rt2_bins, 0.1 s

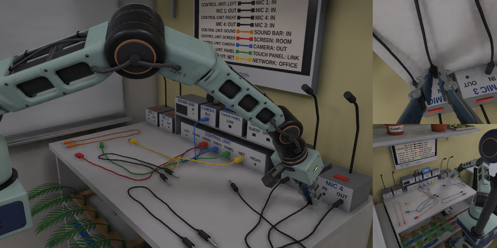R 718 -326 860, 57 0 -82, 0 100 0, 13. Base. Camera -4 -707 1309, 59 74 -32, 78 -62 0

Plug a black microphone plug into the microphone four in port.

0 130 128 128 128 128 128 244 128 128 128
